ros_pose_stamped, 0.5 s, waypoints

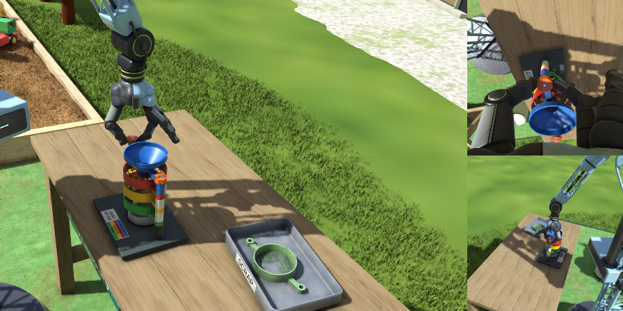R 306 450 983, 0 0 -100, 64 77 0, 24, tips 0 -25 175, 30 115 165, 0 22 177, -30 115 164. Base. Camera 1096 -392 1652, -41 75 -52, 83 54 12
pose: {position: {x: 0.3056, y: 0.4504, z: 0.9835}, orientation: {x: 0.340, y: 0.940, z: 0.000, w: 0.001}}
gripper: {position: 0.0242}
thumb: {thumb_x: 0.0000, thumb_y: -0.0253, thumb_z: 0.1752}
index: {index_x: 0.0303, index_y: 0.1152, index_z: 0.1647}
middle: {middle_x: 0.0000, middle_y: 0.0221, middle_z: 0.1772}
ring: {ring_x: -0.0303, ring_y: 0.1152, ring_z: 0.1644}
base: {forward: 0.0000, left: 0.0000, turn_left: 0.000}

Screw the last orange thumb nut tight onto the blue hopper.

pose: {position: {x: 0.3052, y: 0.4509, z: 0.9849}, orientation: {x: 0.489, y: 0.872, z: -0.001, w: 0.004}}
gripper: {position: 0.0298}
thumb: {thumb_x: 0.0000, thumb_y: -0.0285, thumb_z: 0.1754}
index: {index_x: 0.0303, index_y: 0.1211, index_z: 0.1598}
middle: {middle_x: 0.0000, middle_y: 0.0262, middle_z: 0.1776}
ring: {ring_x: -0.0303, ring_y: 0.1206, ring_z: 0.1601}
